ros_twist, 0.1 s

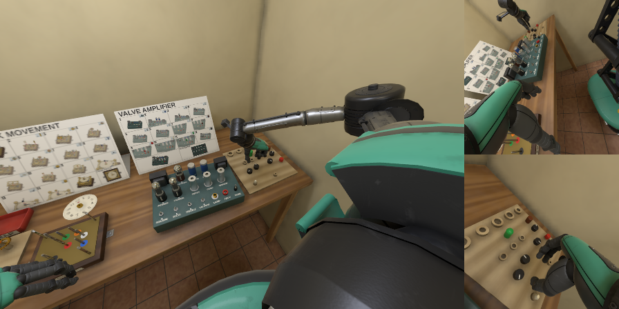R 410 -427 111, -1 -1 -100, -1 -100 1, 36, tips 15 21 124, 24 72 126, 6 72 126, -10 40 66, -21 39 60. L 316 243 163, 0 0 -100, -26 97 0, 96, tips 15 12 123, 21 -106 124, 4 -106 125, -13 -107 122, -28 -104 102. Base. Head -37 42. Camera 74 -50 589, 58 -45 -68, -60 -80 1

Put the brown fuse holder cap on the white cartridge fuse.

right_twist: {linear: {x: 0.092, y: -0.248, z: -0.038}, angular: {x: 0.03, y: -0.02, z: 0.00}}
right_gripper: {position: 0.035}
right_thumb: {thumb_x: 0.000, thumb_y: 0.014, thumb_z: -0.005}
right_index: {index_x: 0.000, index_y: -0.012, index_z: -0.005}
right_middle: {middle_x: 0.000, middle_y: -0.015, middle_z: -0.005}
right_ring: {ring_x: 0.000, ring_y: 0.000, ring_z: 0.000}
right_little: {little_x: 0.000, little_y: 0.000, little_z: 0.000}
left_twist: {linear: {x: 0.000, y: 0.000, z: 0.000}, angular: {x: 0.00, y: 0.00, z: 0.00}}
left_gripper: {position: 0.096}
left_thumb: {thumb_x: 0.000, thumb_y: 0.000, thumb_z: 0.000}
left_index: {index_x: 0.000, index_y: 0.000, index_z: 0.000}
left_middle: {middle_x: 0.000, middle_y: 0.000, middle_z: 0.000}
left_ring: {ring_x: 0.000, ring_y: 0.000, ring_z: 0.000}
left_little: {little_x: 0.000, little_y: 0.000, little_z: 0.000}
cmd_vel: {linear: {x: 0.000, y: 0.000}, angular: {z: 0.00}}
head: {pan: 0.00, tilt: 0.00}
